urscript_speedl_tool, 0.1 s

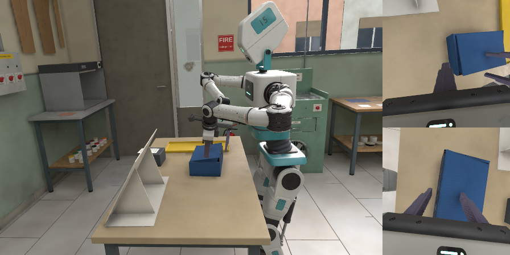R 117 523 1418, -18 93 -32, -98 -13 15, 80. L 48 481 1229, -9 93 35, 14 -34 93, 0. Base. Camera 1427, -1 27 96, 100 5 0

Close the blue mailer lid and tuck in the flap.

speedl(in_tool([-0.011, -0.005, 0.041, 0.13, 0.08, 0.07]), a=5) # right
rq_move(97) # right
speedl(in_tool([0.000, 0.000, 0.000, 0.00, 0.00, 0.00]), a=5) # left
rq_move(254) # left
set_base([0.000, 0.000, 0.00])
